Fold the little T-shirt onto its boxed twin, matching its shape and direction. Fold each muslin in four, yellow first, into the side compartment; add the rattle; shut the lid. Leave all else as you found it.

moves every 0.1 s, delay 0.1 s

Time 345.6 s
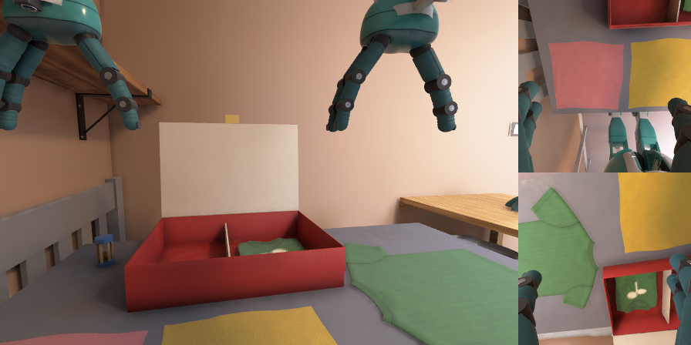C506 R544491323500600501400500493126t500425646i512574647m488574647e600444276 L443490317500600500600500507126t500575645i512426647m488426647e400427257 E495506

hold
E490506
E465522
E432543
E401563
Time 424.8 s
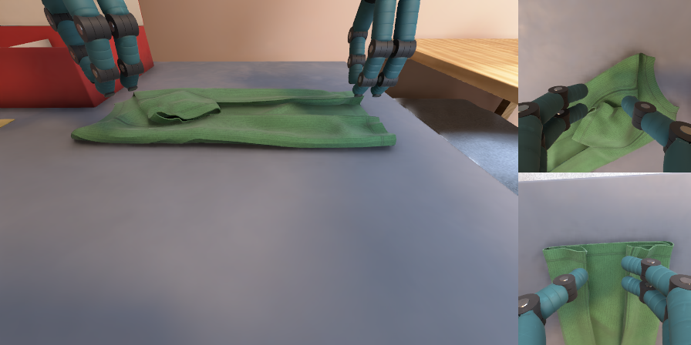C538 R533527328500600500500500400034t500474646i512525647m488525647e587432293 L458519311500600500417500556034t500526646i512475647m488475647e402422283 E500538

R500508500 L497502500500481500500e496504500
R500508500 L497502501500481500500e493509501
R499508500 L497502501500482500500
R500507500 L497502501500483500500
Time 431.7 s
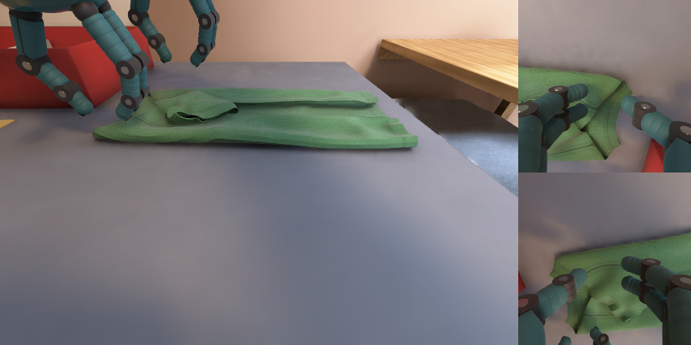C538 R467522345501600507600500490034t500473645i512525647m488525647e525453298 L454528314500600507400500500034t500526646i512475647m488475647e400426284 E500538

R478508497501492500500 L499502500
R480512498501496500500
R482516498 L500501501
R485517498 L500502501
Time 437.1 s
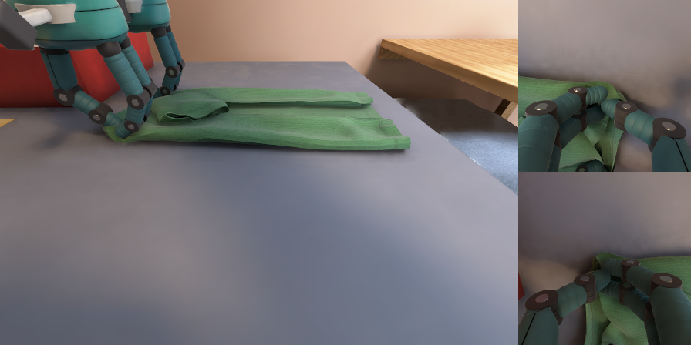C538 R458536345500600509600501500000t500497641i512505644m488501642e516464294 L456535314500600509400500500000t500505642i512495643m488494644e402431288 E500538

Rt500513493m500492497
Rm500492496
Rt500514493i500488494 Lm500512495
Rm500492496
Lt500485492
Ri500487494m500491496
Rt500514492 Li500510496
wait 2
R503500500i500487494 L502499501
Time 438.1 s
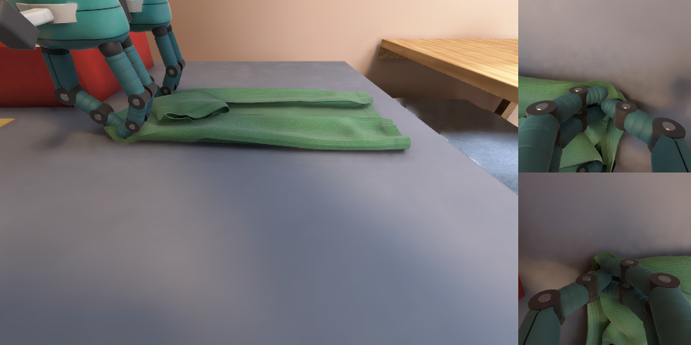C538 R458535345500600509600501500000t500498642i512504644m488501643e516464294 L457535314500600509400500500000t500505642i512495643m488494644e402431288 E500538

R504495500 L504495501
R505491501t500512493m500490495 L505491501
R506487500500499501500 L506488500500500501500i500511495
R507486500i500492496 L507486500m500513494
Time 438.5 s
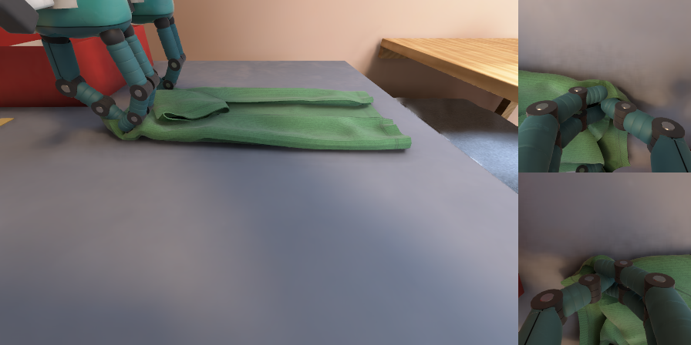C539 R461527346499600509600501500000t500502640i512498642m488502644e520456297 L459527315499600509400499501000t500505642i512495644m488494644e403425289 E500538

R507485501500500501500m500489495 L508485501
R508485500500500501500 L508485500499499501500
R509484500t500512493 L509485500
R506490500 L507490500500500501500
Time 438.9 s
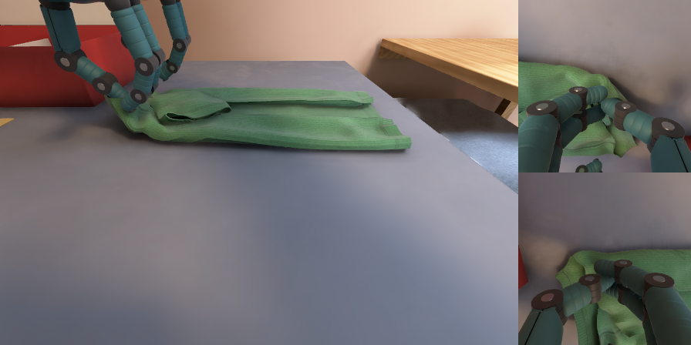C538 R464524345498600509600502500000t500502641i512498642m488501644e526454299 L462524314498600509400498499000t500505642i512495644m488494644e405426287 E500538

R502497500
Rm500489494
Ri500491496 L500500500
R499500500500501500500t500506496i500497499m500494497 L500500500500501500500
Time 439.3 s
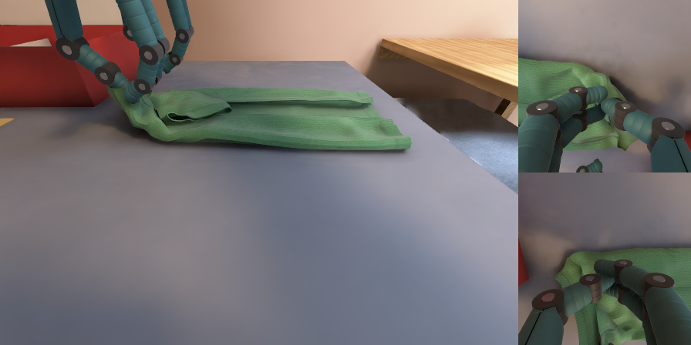C538 R464524345498600509600502500000t500502641i512498643m488501644e527454299 L463524314498600509400498500000t500505642i512495644m488494644e406425287 E500538

R498500500500502500500t500489501i500513502m500510501 L500500500501502500500
R497500500501503500500t500478503i500527504m500519502 L499501499502503500500
R496501500501503500500t500472504i500525504m500525503 L499501499502503500500
R495501500501503500500t500474505i500522505m500521503 L499500500502504500500
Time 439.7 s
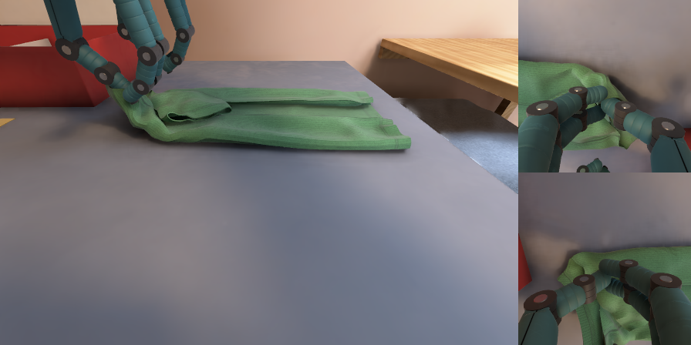C538 R463524345498599510600502497014t500485643i512516646m488516646e525454298 L462524314498599511400497503000t500505642i512495644m488494644e405425287 E500538

R495501500501504500500t500485502i500513502 L499500500502505501500
R494500500501505500500t500494501i500507501 L499501499502505501500
R493500500501505500500i500504500 L499501499503505500500
R493501500501505500500 L499501499503505500500
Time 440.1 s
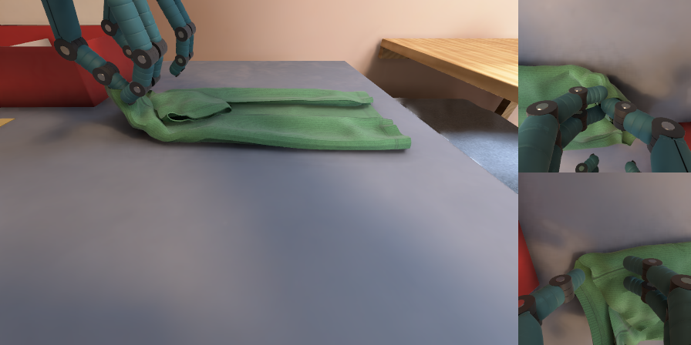C538 R460524345499599512599502489040t500471645i512528647m488528647e522454297 L462524314498599516401496512000t500505642i512495644m488494644e404425286 E500538

R493501499501505500500 L499500499503505500500
R493501500501505500500t500501500 L499500499503505501500
R493501500501505500500i500499500m500499500 L499501499503505501500
R493501500501504500500 L499501499502505500500t500484492
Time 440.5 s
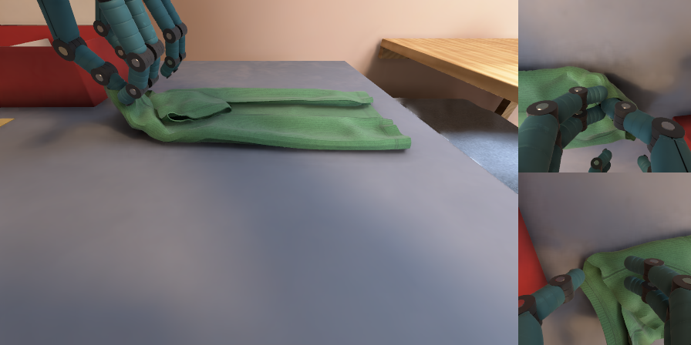C538 R457525345500599513598503482039t500471645i512528647m488527647e518456295 L462524313499598520402495519000t500505642i512495644m488494644e404425286 E500538

R493502499501503500500 L499501500502504500500
R493504499501502500500 L498501500502504500500
R494508499 L499501499502504500500t500484491i500512495
R495509499 L499500499502504500500
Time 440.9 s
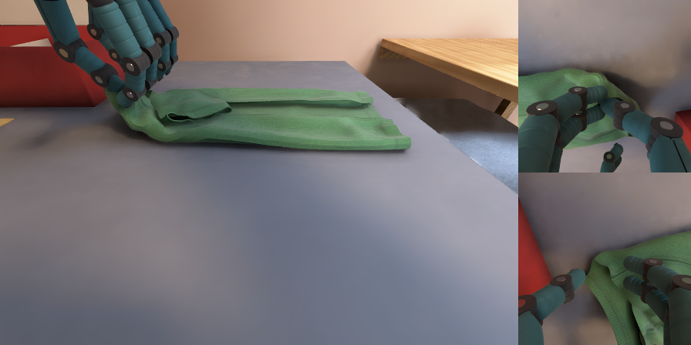C538 R454527345500599514598503480038t500472645i512527647m488527647e514458293 L461524313500597523403494524000t500504643i512494644m488494645e402425285 E500538

R495509499 L499500500502503501500m500514494
R497506500 L500500500i500513494
L500500500500501500500m500514493
R500500500 L500500500m500514493
